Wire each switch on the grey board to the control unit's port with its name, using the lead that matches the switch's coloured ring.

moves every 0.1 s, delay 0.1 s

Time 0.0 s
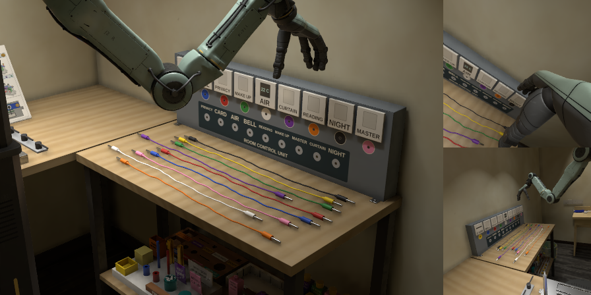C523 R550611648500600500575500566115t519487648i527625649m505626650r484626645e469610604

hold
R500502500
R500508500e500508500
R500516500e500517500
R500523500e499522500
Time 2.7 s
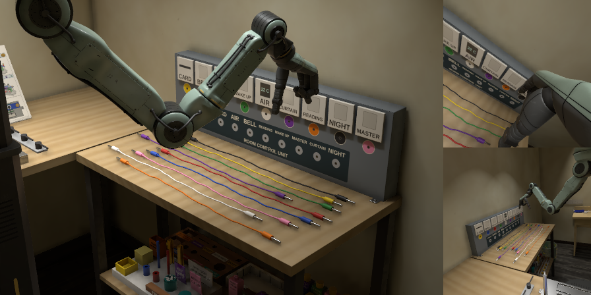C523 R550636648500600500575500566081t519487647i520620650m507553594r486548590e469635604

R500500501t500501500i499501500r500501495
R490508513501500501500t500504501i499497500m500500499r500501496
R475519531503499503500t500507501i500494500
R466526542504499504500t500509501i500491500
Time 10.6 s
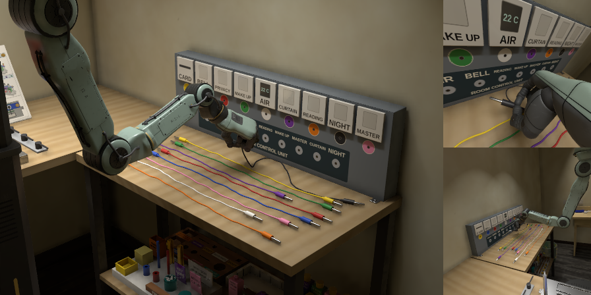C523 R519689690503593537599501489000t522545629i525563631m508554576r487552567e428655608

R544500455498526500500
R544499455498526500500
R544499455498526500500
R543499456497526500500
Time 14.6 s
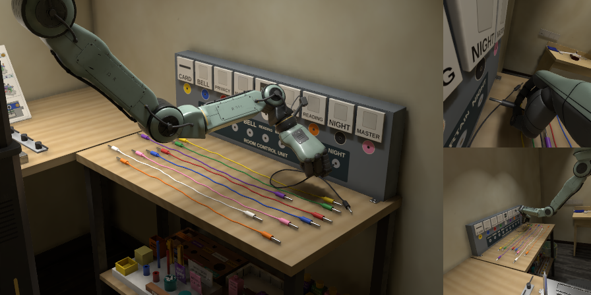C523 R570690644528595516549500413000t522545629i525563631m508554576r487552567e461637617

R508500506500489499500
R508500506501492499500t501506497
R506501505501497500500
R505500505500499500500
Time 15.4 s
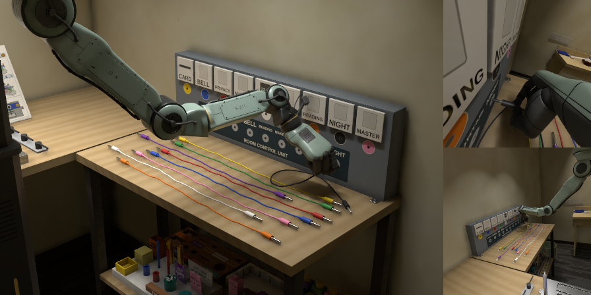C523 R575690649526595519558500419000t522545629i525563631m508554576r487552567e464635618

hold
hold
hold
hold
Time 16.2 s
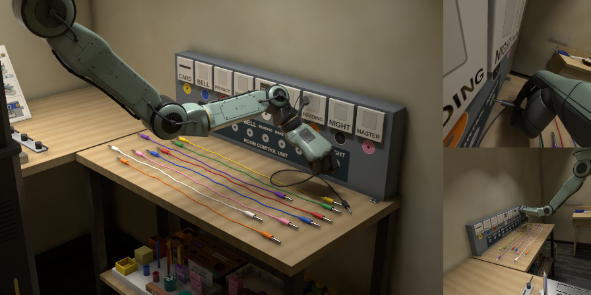C523 R575690649526595519558500419000t522545629i525563631m508554576r487552567e464635617

R505499505502497497500
R506499506503497497500t502509496i502491495
R506499506503497497500t502511495i502490494
R506499505502497497500t502512494i502488493
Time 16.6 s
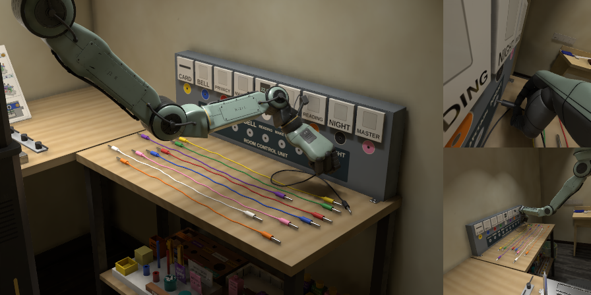C523 R577690651529593523561501421000t521545629i525563631m508554576r487552567e463636617

R507498507t503514492i503487491
R508498509502499498500t503515491i503485490
R510498511502498498500t503517490i502484489
R510500509i503484490
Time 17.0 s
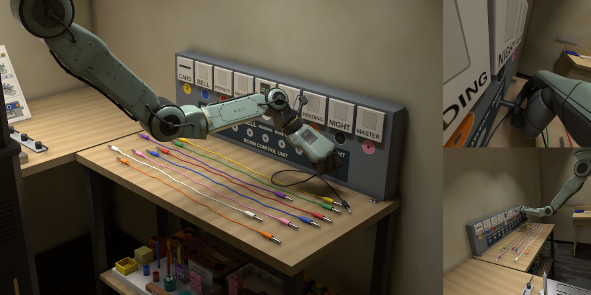C523 R578690652531591526563501423000t521545629i525563631m508554576r487552567e463636616

R508498508501499499500
R509498510501499498500
R510498510
hold
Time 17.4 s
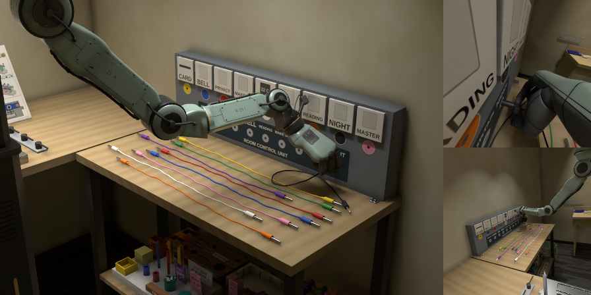C523 R579690653531591527564501423000t521545629i526563630m508554576r487552567e464635617

hold
R505498505t503515492i502487492m500500501r500499501
R501498501t502505496i500498496m500499506r500498505
R498497498t501493501i498510499m500499510r500500508
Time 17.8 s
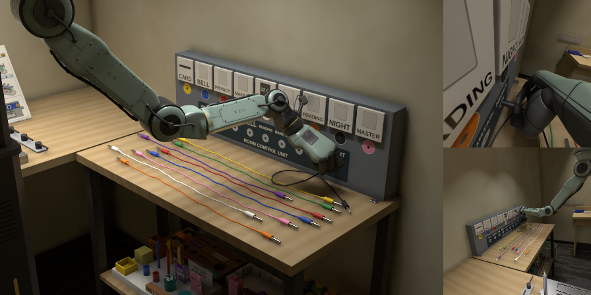C523 R579690653532591528565501424000t522545629i526563631m508554576r487551568e463636616

R494494495500499501500t501489500i498515500m500501509r500498510
R490489489499496502500t500488501i498514501m500500508r500498508
R489486485497492503500t500494500i499506501
R493490485494485506500t500499500
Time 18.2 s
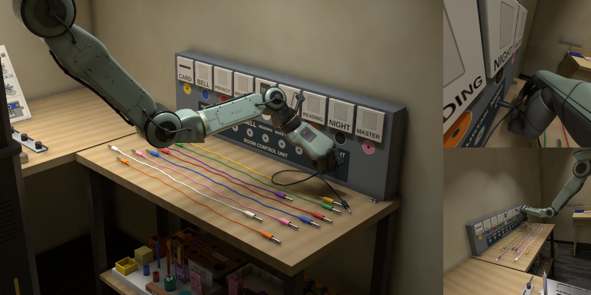C523 R576686650529591528568501427012t522534629i523578630m508553588r487549579e460639614

R498497488490478508500
R501500491489475508500
R501501493488475507500
R501501493488474506500
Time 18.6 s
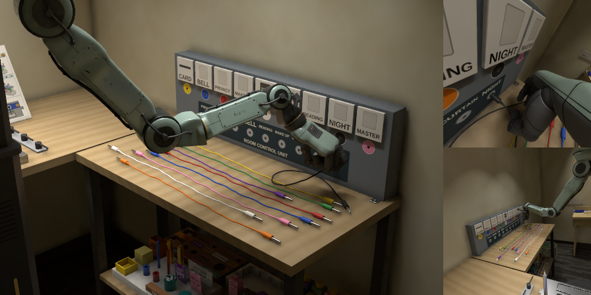C523 R574685644511597521588500452012t522535629i523578631m508553590r487548580e461641609

R501502493487474505500
R500503493487475503500
R500503494487475501500
R499503494487475500500
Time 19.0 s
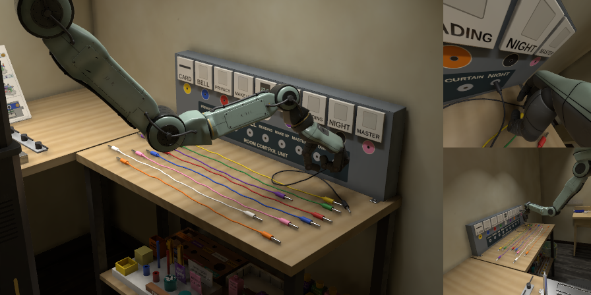C523 R574687640500600500600500494012t522535629i523578631m508553590r487548580e464639606

R499503494486475499500
R499503493486475498500
R498504493487475497500
R497504493488475495500
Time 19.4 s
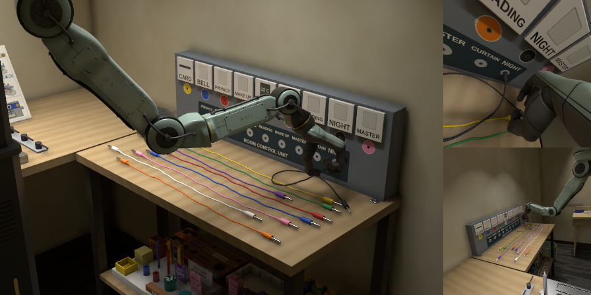C523 R574688637505598482596500528012t522535629i523578631m508553590r487548580e463640605

R497504493488475494500
R497504493489477494500
R497504493491480494500
R498503495494485495500
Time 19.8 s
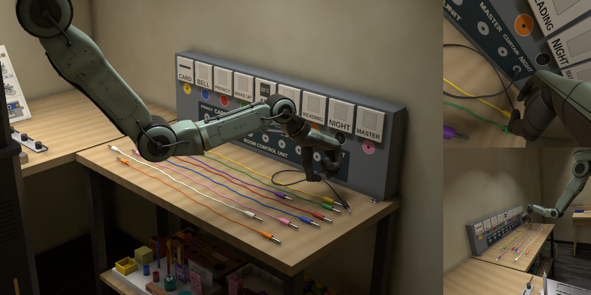C523 R573689633524592469578500563012t522535629i523578631m508553590r487548580e457645601

R499502496496490496500
R499501498498494498500
hold
hold
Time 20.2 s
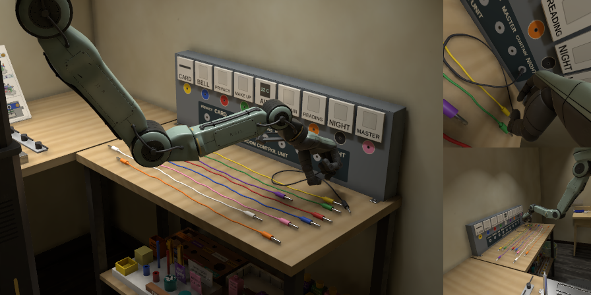C523 R573690632531590469571500571012t522535629i523578631m508553590r487548580e456646600

R500505500500499500500t500502500i500498500
R500511499500497500500t500502499i500498499
R500518499500496500500t500507497i501493497m500500497r500500497
R501520499500496500500t500502500i500498500m499500500r500500499
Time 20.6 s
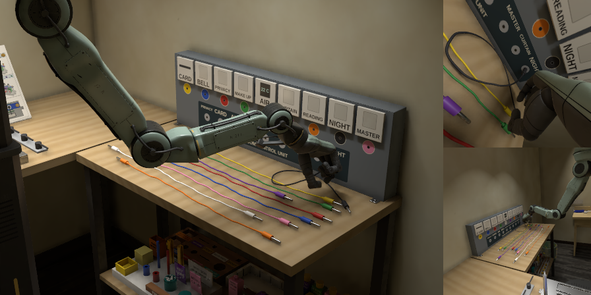C523 R573694632532590470568500573007t522538628i524575629m508553589r487548579e455646599

R500519499500497500500t500503499i500496499m500500499r500500499
R500515499t500497501i500502501m500500502r500500502
R500513499500499500500t500498501i500502501m500500501
R500510500r500500501
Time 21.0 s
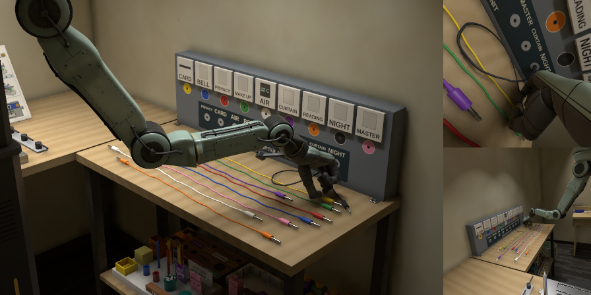C523 R574702631533590471566500575007t522538628i524575630m508552589r487548580e456646598

R500508500
R500505500
R500503500
hold
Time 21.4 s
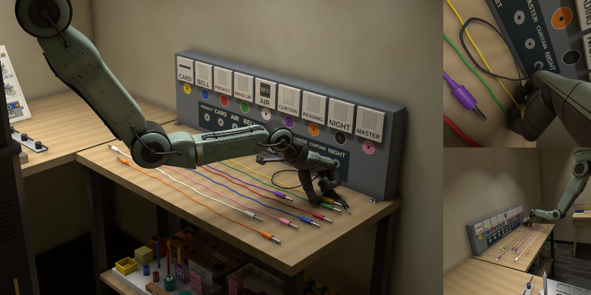C523 R574704631533590471566500575007t522537629i524575630m508552589r487548580e456646598

Ri499500501
hold
hold
hold
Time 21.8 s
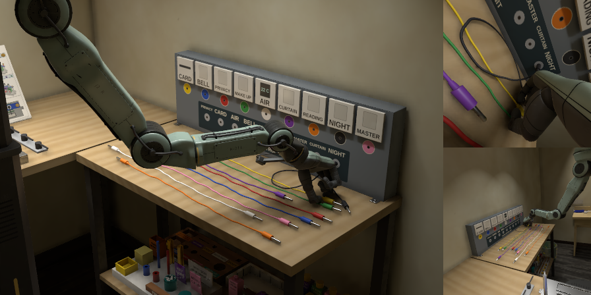C523 R574704632533590471566500576007t522537629i524575630m508552589r487548580e456646598

hold
Ri499501501
Rt500501500i500499501
R499502500t500505500i500496500
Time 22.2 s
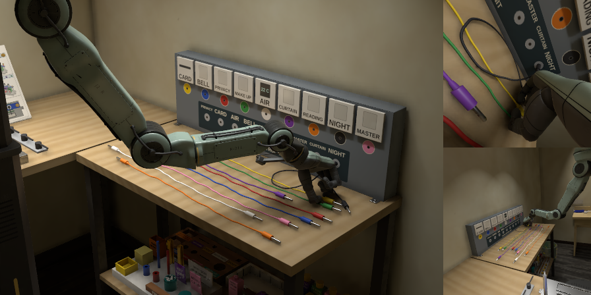C523 R574704632533590471566500576007t522537629i524574630m508552589r487548580e456646598

R498502501i501495500
Ri501495500
Rt500502500i501495500
Rt500503500i500496501
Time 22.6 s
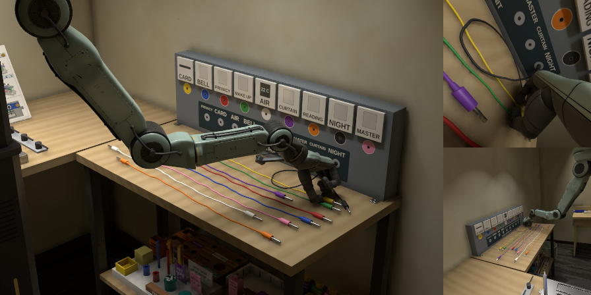C523 R573704632533590471566500575000t522542629i525570630m508552589r487548580e455646598

Rt500503500i500496501
Rt500504500i500496501
Rt500504500i501495500
Rt500502499i500498499
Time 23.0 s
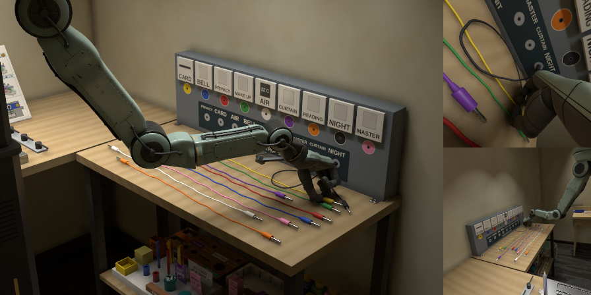C523 R573703632533590471566500575000t522544629i525566631m508552589r487548580e455646599

R499503499t501507496i501493496m500500497r500500497
R499501499t502511494i502490494m500500496r500500496
R499497499t502512494i502489494m500500496
R500492500t501509495i502491495m500500496r500500496
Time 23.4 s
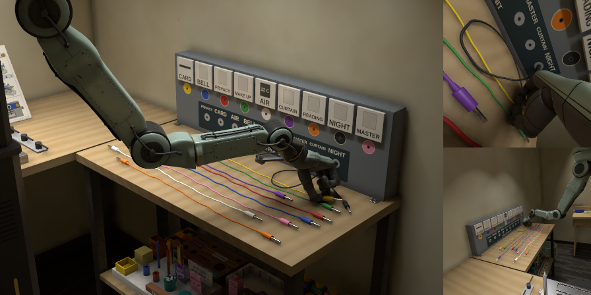C523 R573703632533590471566500575000t522546628i525565631m508552586r487548577e455646599

R500487500t501505498i501494497m500500496
R500484500t501504498i501495497m500500496r500500497
R500483500m500500496r500501497
R500489500m500500496r500501497
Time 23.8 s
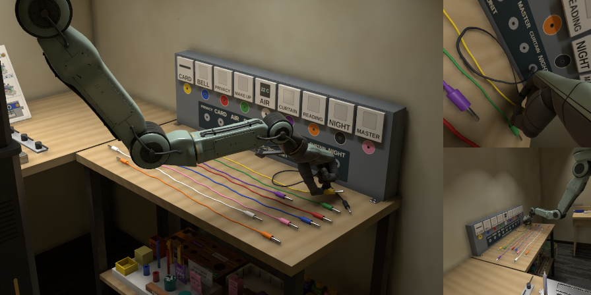C523 R573698632533590471566500576000t522546628i525565631m508553581r487549573e455646598

Rm500500497r500501497
R500500500m500501497r500501497
hold
R499499501
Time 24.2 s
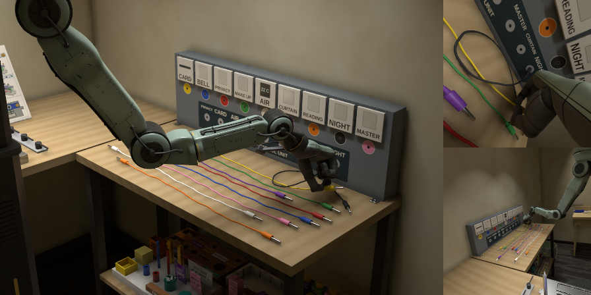C523 R573696632533590471566500576000t522546628i525565631m508553576r487550568e455646598

R493492507500498500500r499502499
R485484516501495501500
R476477526501492501500t501503499i501496498r500501500
R468474534501489501500m500500502r500499502
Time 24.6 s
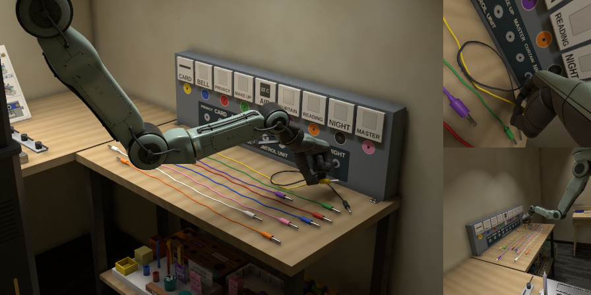C523 R569691637534590473562500579000t522546628i525565631m508554576r486552567e454647599

R463477539501488502500m500500503r500498503
R461484540501487502500m500499504r500498503
R460491542501486502500m500499503r500499503
R459498543500486503500m500500503
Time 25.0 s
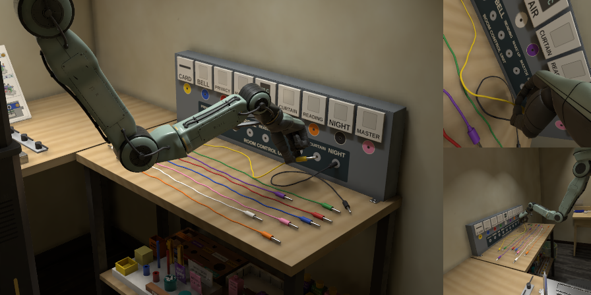C523 R550682656537591482543500590000t522546629i525565631m508553580r486550571e445651602

R459500543501486503500r500500502
R459500543501486503500m500500502
R460500542501486502500r500500501
R460500543501486502500
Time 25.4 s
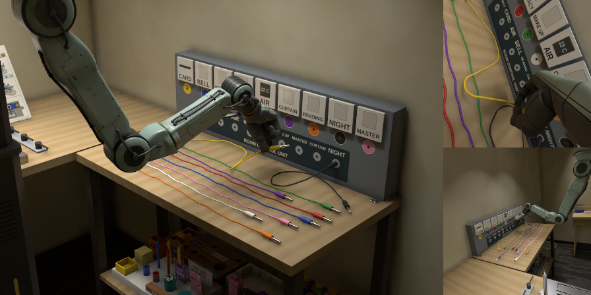C523 R532682676537592491523500597000t522546629i525565631m508553583r486550573e439652606

R460500543501486503500
R460500543501486503500
R460500542500486502500
R460500542500486502500
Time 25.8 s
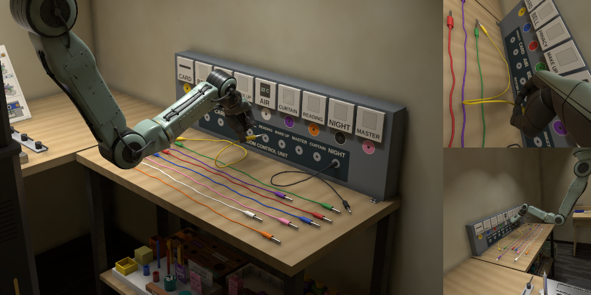C523 R515682695536593498502501600000t522546629i525565631m508553583r486550573e436652611

R460500543501486503500
R460501543501486503500
R460503542500486503500
R461505542500486502500
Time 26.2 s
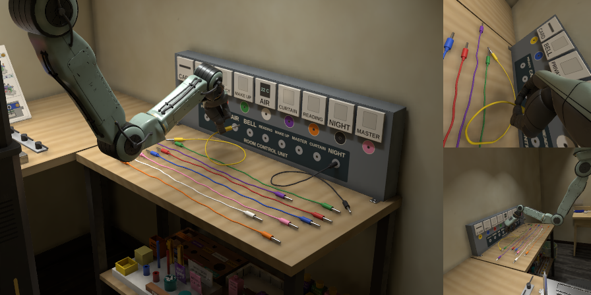C523 R497682714532595505481501598000t522546629i525565631m508553583r486550573e435650619

R465508541501487502500
R472511539501489502500
R487511531500493502500
R503509521500497501500
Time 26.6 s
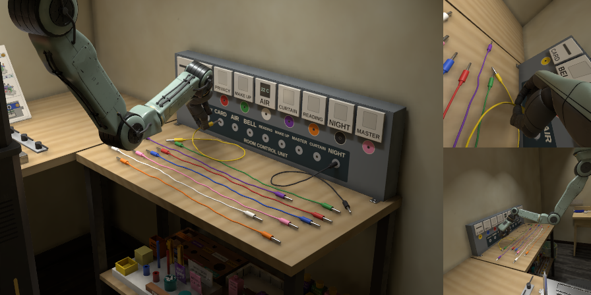C523 R485686729529595510466500594000t522546629i525565631m508553583r486550573e435647626

R507506511
R505503504
R502500501501500500500
hold
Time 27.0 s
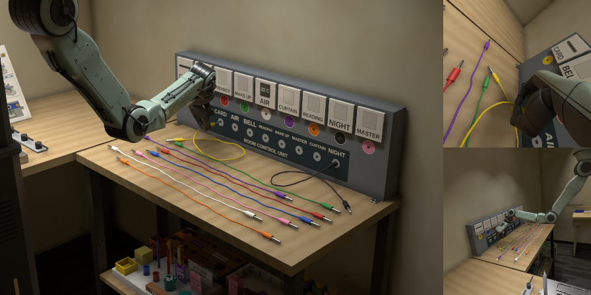C523 R487688734528595510465500594000t522546629i525565631m508553583r486550573e437643631

Rm500500499r500500499
Rm500500498r500500498
Rm500500497
R501500499500499500500
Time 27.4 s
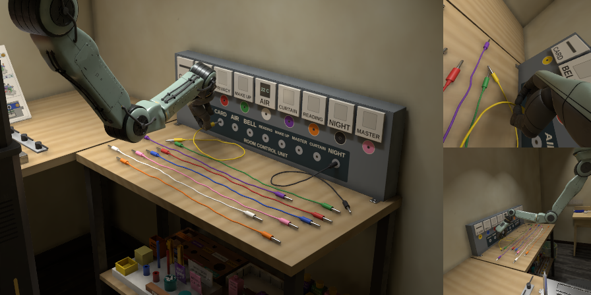C523 R487688734528595511465500594000t522546629i525565631m508553581r486550572e437643631

R501501500499493503500
R502501502497487507500
R503501504495484509500r500501499
R504501504495483508500
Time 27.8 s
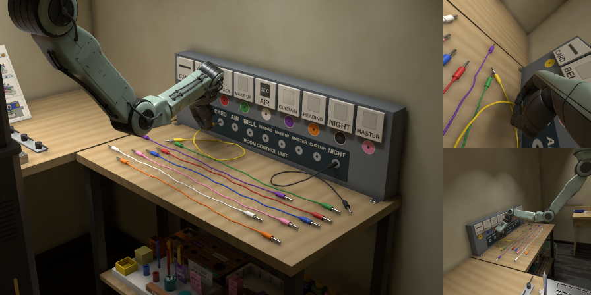C523 R487689734520597511453500588000t522546629i525565631m508553580r486550571e441640634

R504500504497488506500m500500501r500500501
R505499504499495503500
R505499504m500500502r500499502
R504499505500500500500m500500502
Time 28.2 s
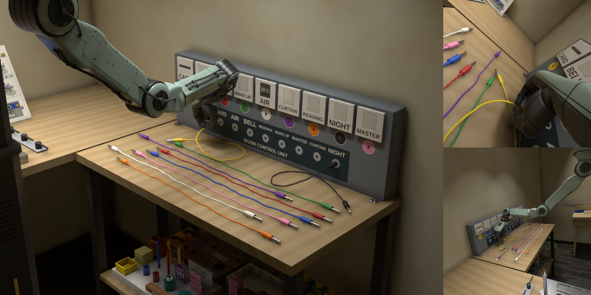C523 R489689736512599509440500580000t522546629i525565631m508553581r486550572e450629642

R503500504m500500501
Rm500500499r500500499
hold
Rm500500498r500501498
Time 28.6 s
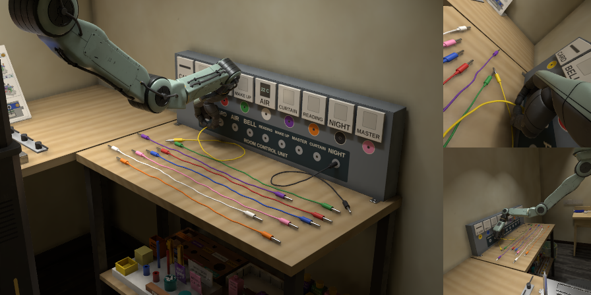C523 R490689738512599509440500580000t522546629i525565631m508553581r486550572e452627643

hold
R502500502503497496500m500501500r501500500
R505500505506495493500m500500501
R506500506507494491500m500500502r500499502
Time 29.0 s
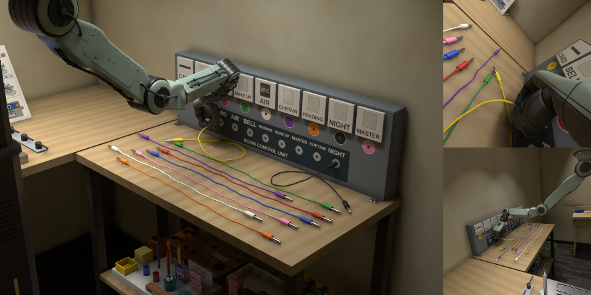C523 R491689739517598514437500578000t522546629i525565631m508553580r487550571e451628643

R507499506507494491500t501504498i501495497m500500501
R506500506506495494500t501505498r499500500
R507499506504497496500t500506497i501494497
R508499507502499497500i501493496
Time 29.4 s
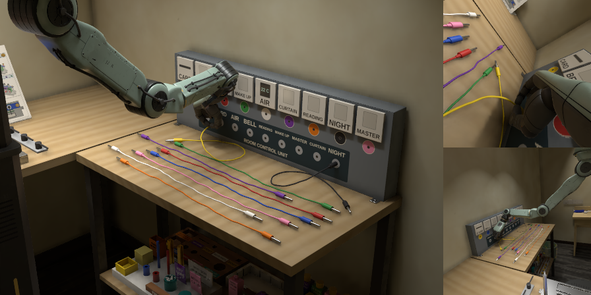C523 R493689741524594523431500573000t524545629i525565631m508553581r486550572e450630641

R508499508502499498500t499507497
R508499507502499498500i501492496
R508499506502499498500t499508496i501492495
R507499506t499509496i501491495r501500500
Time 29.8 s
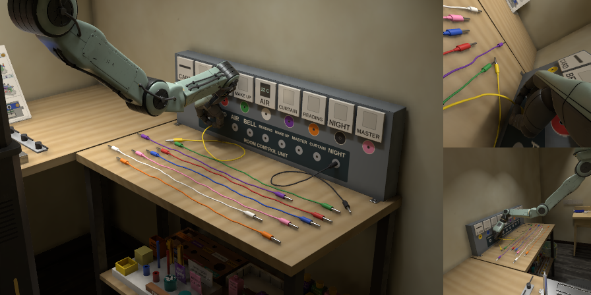C523 R494689742526593526430500572000t524545629i525565631m508553581r486550572e451629642

R507499506501500499500m500500499
R507498505t500510495
Ri502490494r500501500
Rt499511495i502489494m500500499
